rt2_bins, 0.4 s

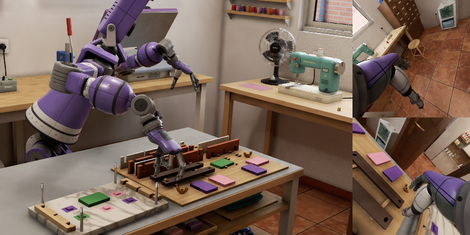R 343 -682 63, -5 -8 -100, 79 -61 1, 63, tips 15 8 125, 24 86 125, 6 86 125, -10 40 66. L 455 302 121, 0 0 -100, -100 0 0, 96, tips 15 12 123, 21 -106 124, 4 -106 125, -13 -107 122. Base. Camera 267 -2145 654, 6 96 -27, 100 -5 4

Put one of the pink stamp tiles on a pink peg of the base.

0 174 153 125 123 133 223 86 128 128 128 128 128 128 128 128 128 128 128 128 128 128 128 128 128 128 0 128 128 128 128 128 128 128 128 128 128 128 128 128 128 128
